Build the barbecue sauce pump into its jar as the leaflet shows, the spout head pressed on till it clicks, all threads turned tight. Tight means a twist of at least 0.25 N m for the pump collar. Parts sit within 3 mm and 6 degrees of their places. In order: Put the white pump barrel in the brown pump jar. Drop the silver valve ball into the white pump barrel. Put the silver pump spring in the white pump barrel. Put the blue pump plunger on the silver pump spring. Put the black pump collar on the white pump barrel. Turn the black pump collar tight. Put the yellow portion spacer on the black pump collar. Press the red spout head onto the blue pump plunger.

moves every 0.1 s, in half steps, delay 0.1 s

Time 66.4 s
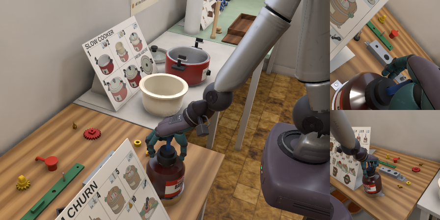C535 R511661423500600501401500510069t515504624i523588625m506589625r490540566l479539559e578531429

R502498501497418500500
R500496503499406502500
R498494503498394503500
R498494506498382503500e539626689
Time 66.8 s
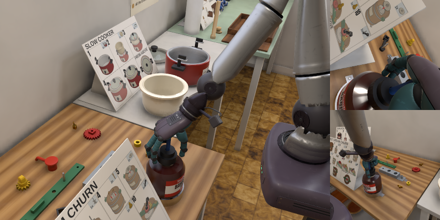C535 R512662422502600500407502462069t515504624i523588625m506589625r490540566l479539559e583537451

R497494508498370503500
R498494506498364503500e484644632
R499496504496360502500
R500498503497360500500
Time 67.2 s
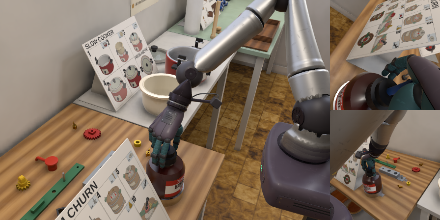C535 R512661423500600501456501410069t516504624i523588625m506589625r490540566l479539559e587558479

R502498501498368499500
R500498500498406499500
R501498498
hold
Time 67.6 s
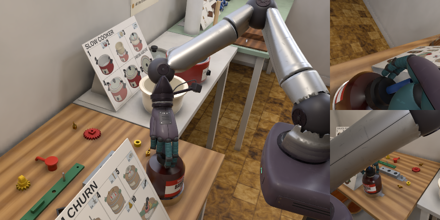C535 R512661423500600500520500402069t516504624i523588625m506589625r490540566l479539559e575574487

hold
hold
Rt499501500i500499500m500499500
Rt499505500i500495500m500495500
Rt500505500
